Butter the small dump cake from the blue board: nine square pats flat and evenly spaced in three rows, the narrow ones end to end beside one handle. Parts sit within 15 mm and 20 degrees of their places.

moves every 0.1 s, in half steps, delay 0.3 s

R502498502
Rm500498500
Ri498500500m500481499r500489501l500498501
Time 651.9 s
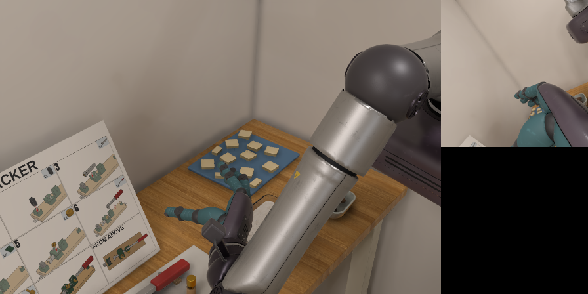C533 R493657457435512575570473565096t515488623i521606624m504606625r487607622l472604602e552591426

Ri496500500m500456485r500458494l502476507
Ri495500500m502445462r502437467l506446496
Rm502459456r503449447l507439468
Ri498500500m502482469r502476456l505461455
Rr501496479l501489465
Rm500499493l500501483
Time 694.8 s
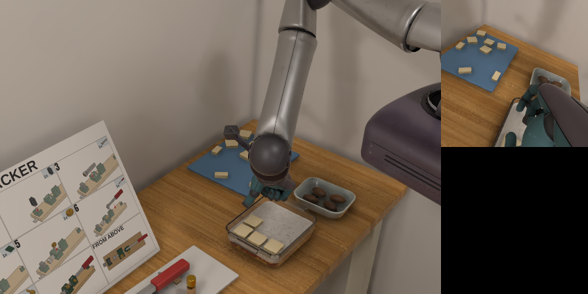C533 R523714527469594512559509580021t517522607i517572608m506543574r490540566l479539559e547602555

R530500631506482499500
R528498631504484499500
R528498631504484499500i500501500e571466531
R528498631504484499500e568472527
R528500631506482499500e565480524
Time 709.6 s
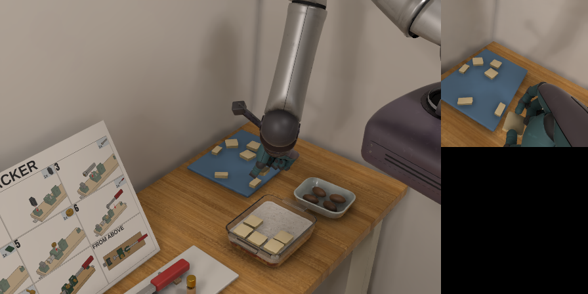C533 R526711545468594512552507585015t517525606i517567608m506543569r490541561l478540555e548584552

R513524378496512501500e447562449
R511538405496512501500
R507544441496508501500
R504538474
hold
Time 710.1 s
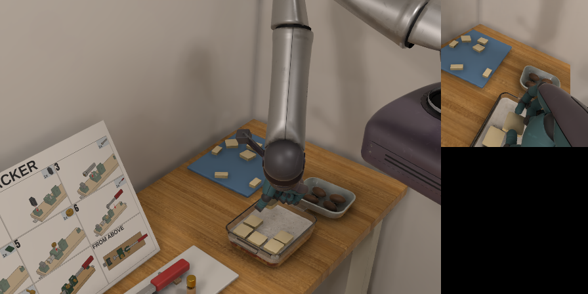C533 R529713517469594513560509580015t517525606i517567608m506543569r490541561l478540555e536593541

R504508499
hold
hold
hold
R502508500
R502518500
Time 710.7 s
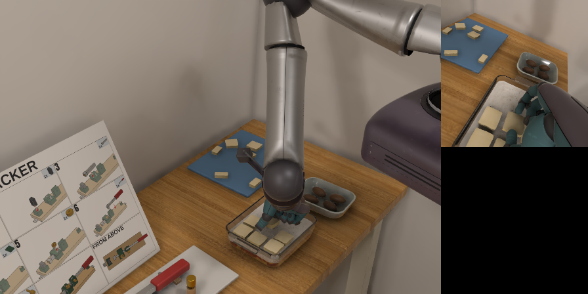C533 R529719512469594512562510578015t517525606i517567608m506543569r490541561l478540555e532601537

R502524500
R502522500
R502514500
Rt499500500
R504504499t499500500i500499500
Rt500499500i500501500
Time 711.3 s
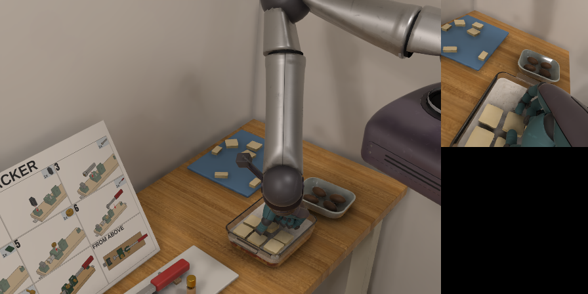C533 R529722512469594512562510578015t517525606i517567608m506543569r490541561l478540555e532604537

Rt500497500i499504500
Rt500496500i499505500
Rt500498500m500500502r500500502l500500501
Rt500499500m500500504r500499503l500500502
Rm500500504
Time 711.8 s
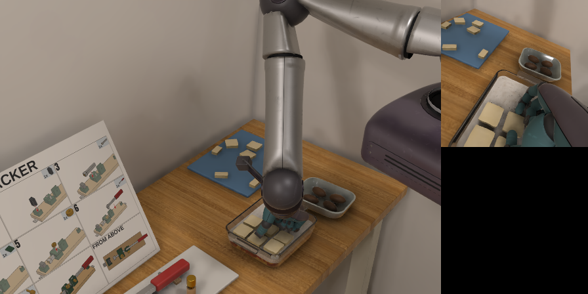C533 R529724512469594512562510578016t516524606i517568608m506543569r490541561l478540555e532605536

Rm500500503r500500502l500500502
R502490502m500500502r500500502
R502476502r500500502
R499454515500498500500l501500501
R494434536502492500500
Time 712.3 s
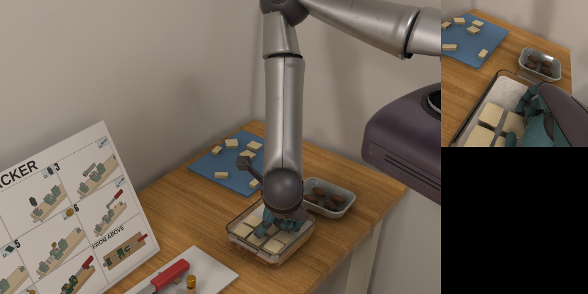C533 R529724512469594512562510578021t517522606i517572608m506543573r490540564l478540557e532605536

R489436570502484502500
R484456600504476501500l500499501
R479480624504470501500
R477494633504468501500e555456553
R476498637504466501500
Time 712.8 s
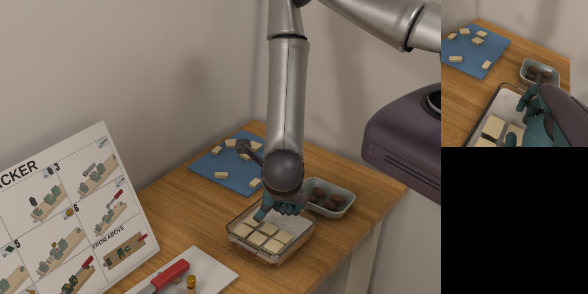C533 R528715517469594511559510580021t517522606i517572608m506543574r490540566l479540559e535595540

R478498634504466501500
R476498635506466501500
R478498634504468501500
R476498635504468501500t500499500i500501499
R478498636504468501500
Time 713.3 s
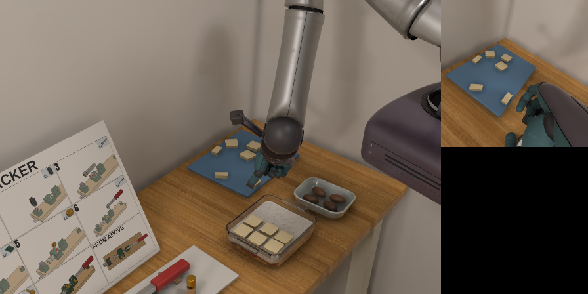C533 R522712544466594506539508592021t517522606i517572608m506543574r490540566l478539559e546585551

R476498635504466501500
R476498635504466501500
R476500635506466501500
R478506634506466501500
R481526621507466503500
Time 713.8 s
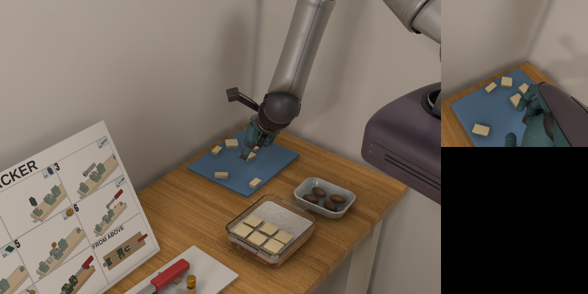C533 R517713573465594501515505599022t517521606i517573607m506543574r490540566l478539559e557580558

R484556600505468503500
R489574568502474502500
R494572536502482502500
R497550513502490502500
R500526500
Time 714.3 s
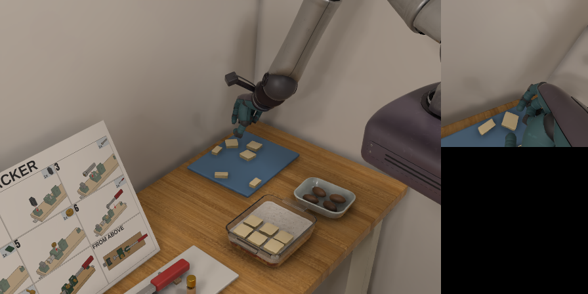C533 R511716600465594495490501599022t517521606i517573607m506543574r490540566l478539559e565587566

hold
hold
R502500500
hold
R502500500
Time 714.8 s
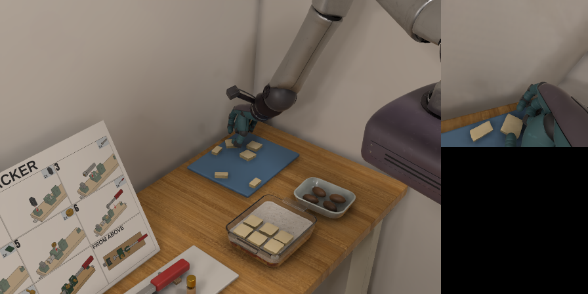C533 R510727604465594493481500598022t517521606i517573607m506543574r490540566l478539559e568598570

R502508500
R502516500
R502522500
R502520500
R500512500
hold
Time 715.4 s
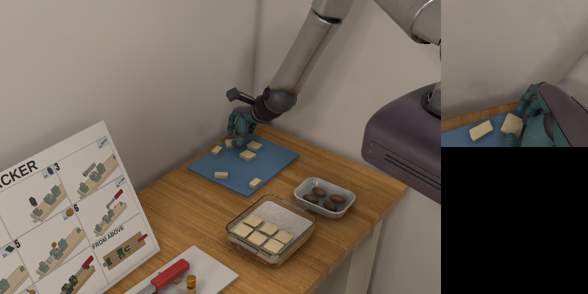C533 R510729604465594494482500598022t517521606i517573607m506543574r490540566l478539559e568600570

hold
Rt501505500i501495500
hold
hold
Rt500502500i500496501
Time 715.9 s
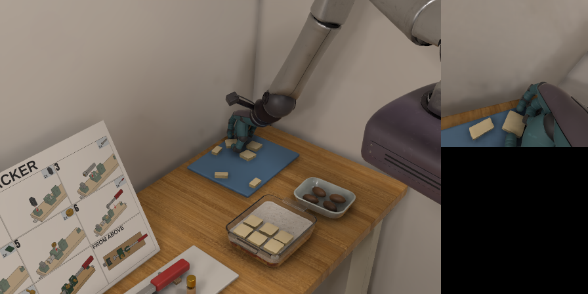C533 R510731605465594494482500598022t517521606i517573607m506543574r490540566l478539559e568602570

Rt499498500i499500500
Rt499499499i500498499m500500499r500500499l501500499
Rm500500497r500500497l501500498
Rt500502499i500497499l501500497
Ri500498500m500500497r500500497
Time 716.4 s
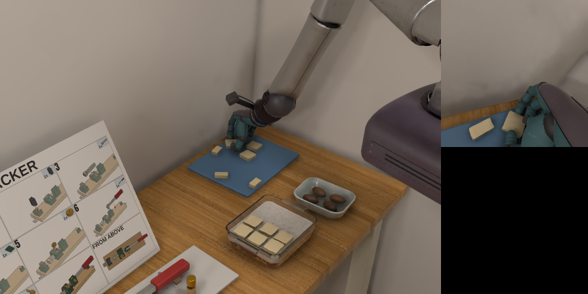C533 R510731605465594494482500598016t517524607i517568608m506543574r490540566l478539559e568602570

Rm500500497l500501498
Rr500501498
hold
hold
R502484500
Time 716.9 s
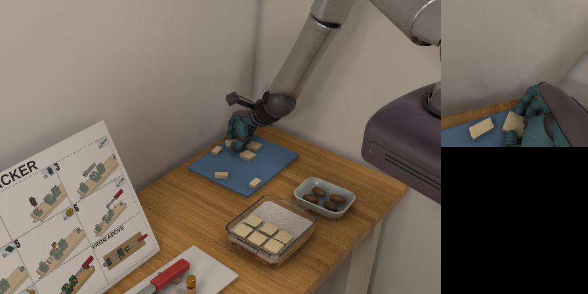C533 R510731604465594494482500598015t517525606i517567607m506543569r490540562l479540556e568602570

R503464495e511470502
R505434485500496502500i500497499e516442500
R509412467502492502500e522422497
R516414437505484503500e528418496
R522432409509478504500e531440499
R527460385509472504500e532468505
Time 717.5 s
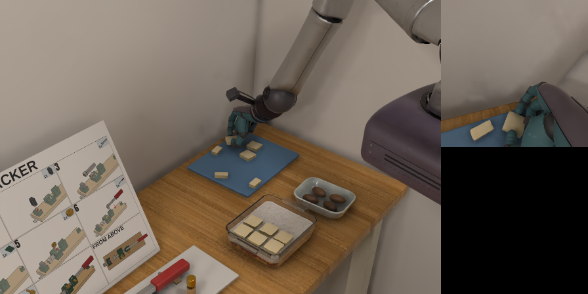C533 R511726604465593494481500598015t517525606i517567608m506543569r490541561l479540555e569598570

R527480375512470506500
R528492371512468506500
R529498368512468506500
R529500368512468506500
R529500368510468506500
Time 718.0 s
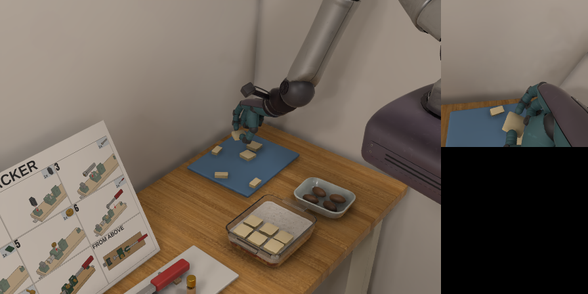C533 R515713586464593494466493594015t517525606i517567608m506543569r490541561l479540555e575586570

R529500368510468506500
R529498368512468506500
R530498370512468508500
R528500371512468508500
R527506375510468506500e462570488
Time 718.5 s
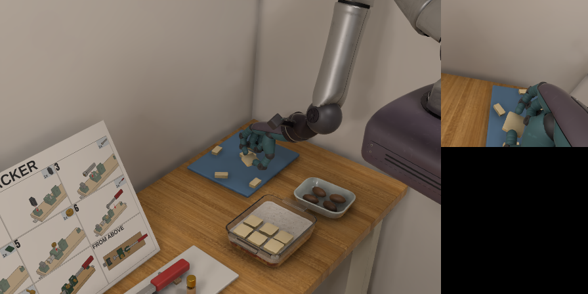C533 R520713558462592493446484583015t517525606i517567608m506543569r490541561l479540555e574591571

R527514385509470504500e460572485
R520524417509476504500e469568489
R512532452507484503500
R506526482
R503516495500496502500
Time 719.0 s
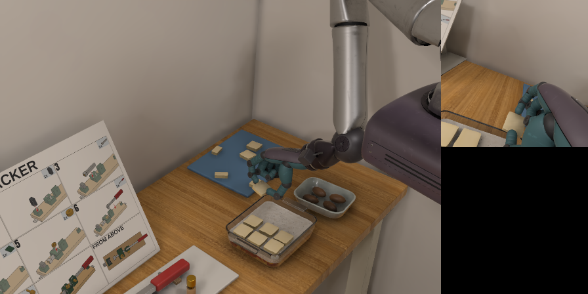C533 R526714531460591492429475566015t517525606i517567608m506543569r490541561l479540555e566603569

hold
hold
hold
R502508500
R502516500
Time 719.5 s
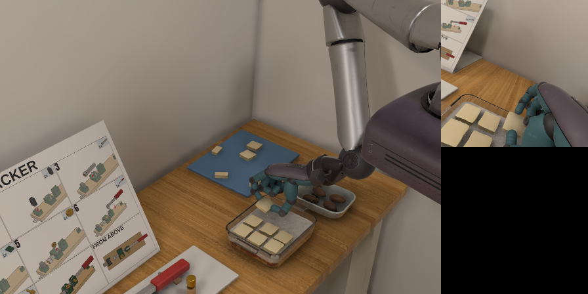C533 R527718525459591491425472560015t517525606i517567608m506543569r490541561l479540555e563611568

R502522500
R502520500
R502514500
R502508500
Ri500499500
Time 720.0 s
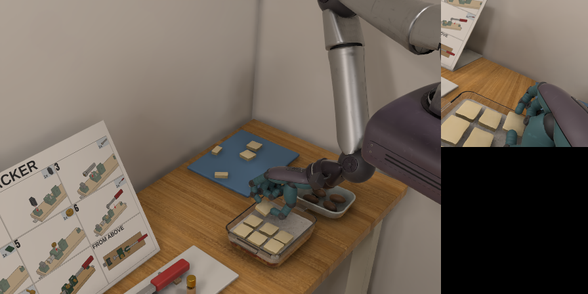C533 R527721525459591491425472560015t517525606i517567608m506543569r490541561l479540555e563613568

R504502499t500499500i500501500
Rt500496501i500503500
Ri500504500
R502500500t500498500i500504500m500500502r500500501l500500501
Rm500500504r500500502l500499502
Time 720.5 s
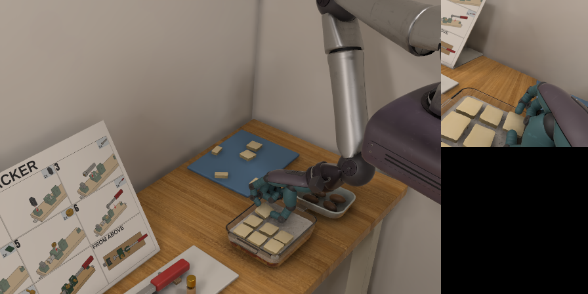C533 R527723525459591491425472560015t517525606i517567608m506543569r490541561l479540555e563615567

Rm500500504l500499503
Rm500500503r500500502
R502492500m500500502r500500502
R502478500r500500502l501500501
R501458512501500496500
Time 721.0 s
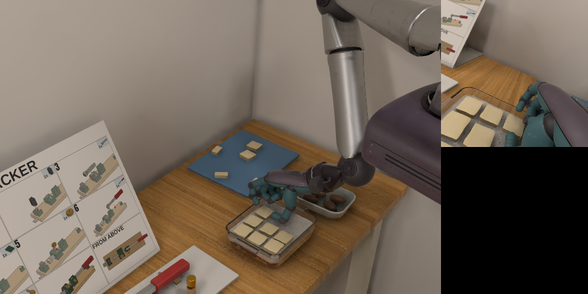C533 R527723525459591491425472560021t517522606i517572608m506543572r490541563l478539558e563615567

R498442535504502491500r500499501
R493444569507504484500i499501500
R491462596510506479500
R490482617511508475500
R488494626512508473500
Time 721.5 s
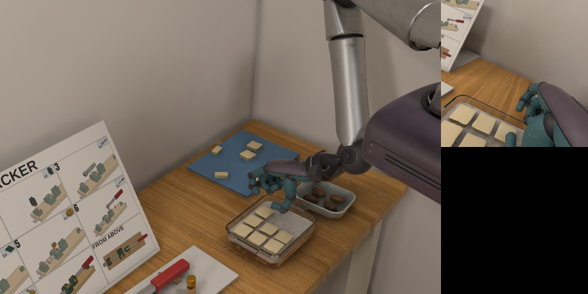C533 R527716528462592492425474560021t517522606i517572608m506543574r490540566l479539559e563608568

R488496628514508470500t500499500
R488496628514508470500
R488496628514510470500
R486496626514508470500
R486500626514508470500i500501500
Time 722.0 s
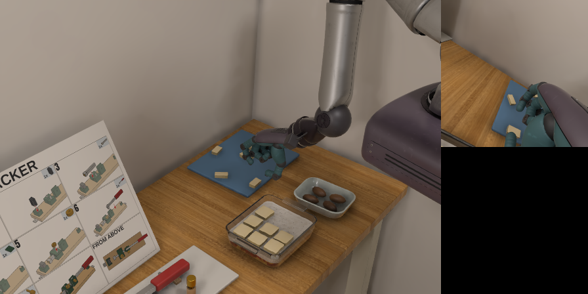C533 R525713554480598502424483562021t517521606i517573608m506543574r490540566l479539559e564586565

R486506626514508470500
R489526613514510470500
R490554592512508473500
R493570559511506477500
R497566531509504484500
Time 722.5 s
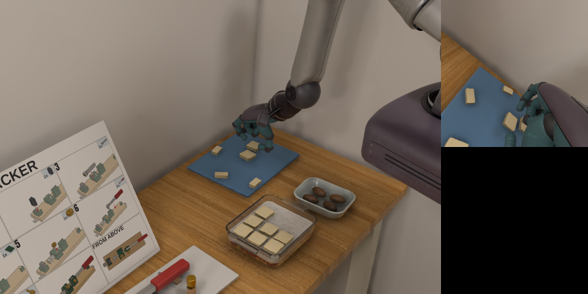C533 R523714581502599512425494566022t517521606i516573608m506543574r490540566l479539559e559577558

R501546512
hold
hold
hold
hold
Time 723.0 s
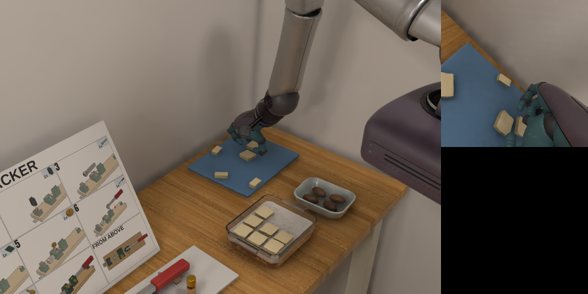C533 R522726592516597517427500569022t517521606i516574608m506543574r490540566l479539559e547588552

R502510500
R502518500
R502522500
R502520500
hold
hold
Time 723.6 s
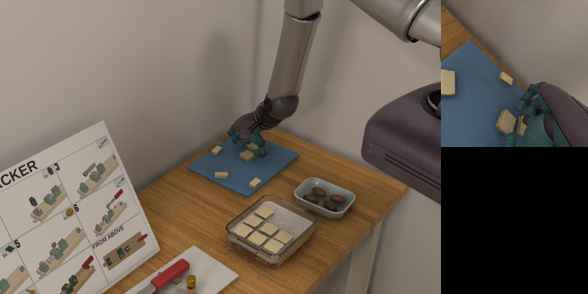C533 R522728592516597517427500569022t517521606i516574608m506543574r490540566l479539559e546591552

hold
Rt500505500i500495500
hold
Ri501495500
Rt500502500i501495500
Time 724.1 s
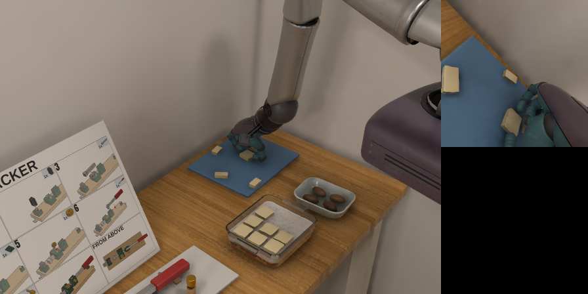C533 R522731592516597517427500569022t517521606i516574608m506543574r490540566l479539559e545593552

Ri501495500
Rt500499499i500498499
Rm500500498r500501498l500500498
Rt500503499i500497499m500500497r500500497
Rm500500497l500500497
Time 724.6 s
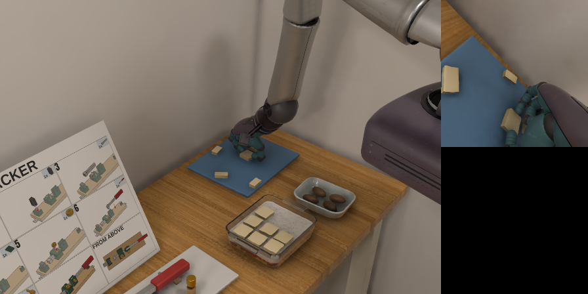C533 R522731592516597518427500569015t517524607i518567608m506543574r490540566l479539559e545593552

Rm500500497r500500497
Rl500501498
Rm500501498
Rr499501499
R502492500
R502478500
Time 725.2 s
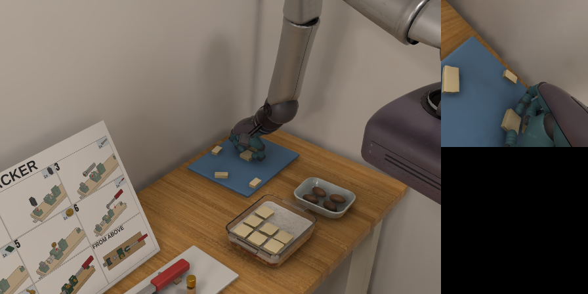C533 R522730592516597517427500569015t517525606i517567608m506543569r490540561l479540555e545593552

R505452493500500498500
R508422480
R514410454497500497500e507408468
R521420423495498495500
R530444397492498494500
R535470383492496494500
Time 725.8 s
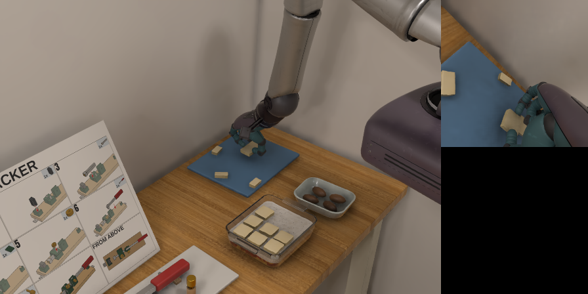C533 R522724591517597517427500569015t517526607i517567608m506544568r490541561l478540555e546587551

R537488377492496494500
R537496375492496492500
R536500373492496492500
R536500373490496492500
R536500373490496492500
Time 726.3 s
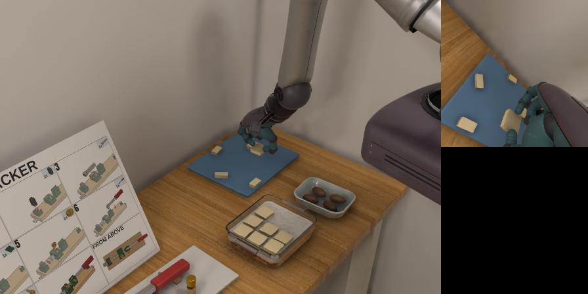C533 R528713571520597514426506567015t517526607i517567608m506544568r490541561l478540555e545573542

R536498373490496492500
R536498373492496492500
R538498372492498492500
R537504377492498494500e468514448
R536512381490496494500
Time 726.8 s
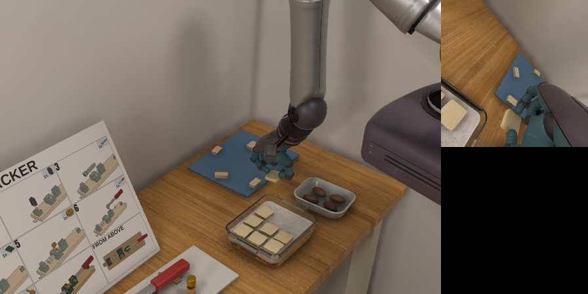C533 R535713543526596508425515564015t517526607i517567608m506544568r490541561l478540555e538571531

R530522407492496494500
R521532440
R510530471
R504520491498500498500
hold
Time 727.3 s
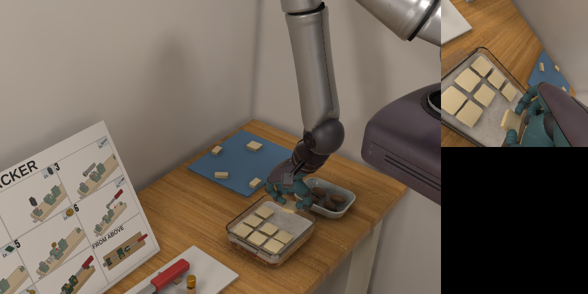C533 R542715517530595503424522561015t517526607i517567608m506544568r490541561l478540555e531575520

hold
hold
R502498500
R502500500
R502508500
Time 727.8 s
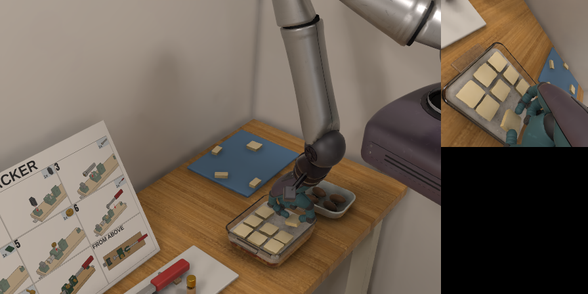C533 R543719514532595502424524561015t517526607i517567608m506544568r490541561l478540555e529580519

R502518500
R502522500
R504520499
R504512499
R504508499t500501500i500497499
Ri500499500
